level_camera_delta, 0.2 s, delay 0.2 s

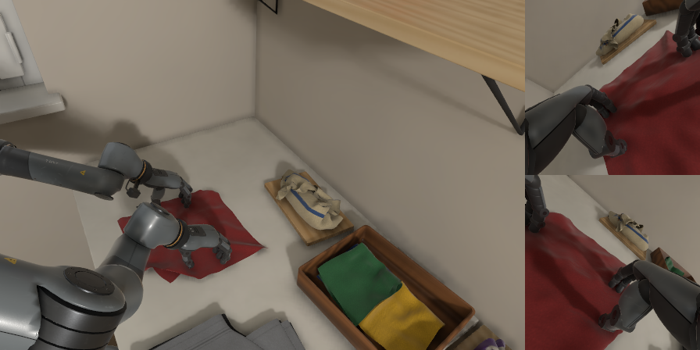R -123 723 550, 1 100 0, 86 -1 51, 54, tips 16 12 124, 27 82 125, 6 82 125, -16 83 121. L -232 724 725, 1 100 0, -86 1 -52, 54, tips 17 -11 123, 27 -82 125, 6 -82 124, -16 -82 121. Camera 740, 2 64 77, 100 -3 0

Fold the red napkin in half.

R501504499500500500476t502518498i499490499m500494499r500492500 L499504499500500501476t501482498i499510499m500505499r501506500
